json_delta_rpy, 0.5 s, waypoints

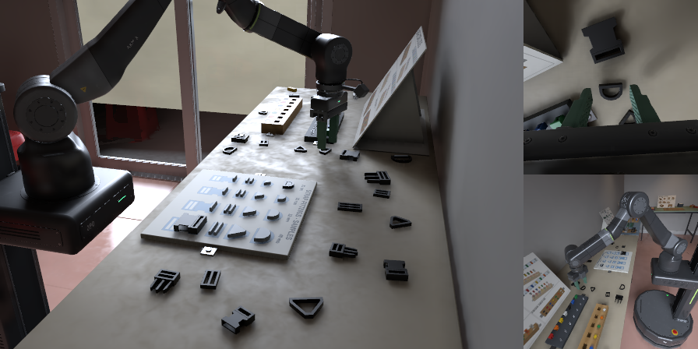R 609 334 32, 0 0 -100, -35 -94 0, 49. Base. Camera 737 -823 457, -23 88 -41, 97 25 0

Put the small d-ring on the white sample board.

{"arm": {"position": {"x": 0.0, "y": 0.0, "z": -19.4}, "rotation": {"roll": -0.1, "pitch": 0.1, "yaw": -0.1}, "grip": 0.20}}
